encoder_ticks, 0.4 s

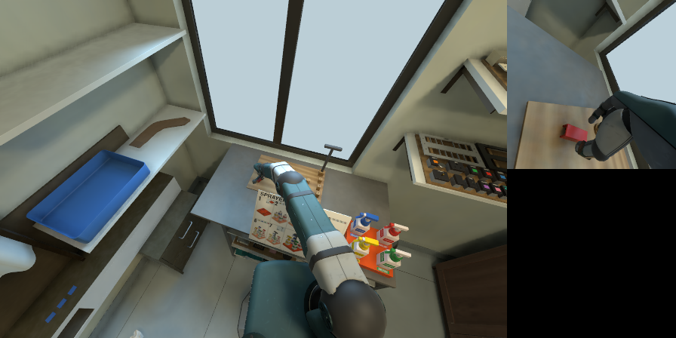R joints -22 94 45 2 -17, 717 276 53, 12 -15 -98, 81 59 1, 24, tips 15 21 124, 15 75 125, 6 44 74. Torso joints 843. Base. Camera 14 187 1028, 60 11 -79, 19 -98 0
1793,3122,2559,2069,1851,24,15,21,124,15,75,125,6,44,74,843,0,0,2048

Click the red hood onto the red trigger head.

1778,3104,2643,1934,1611,16,15,26,123,16,68,124,6,44,74,843,0,0,2048
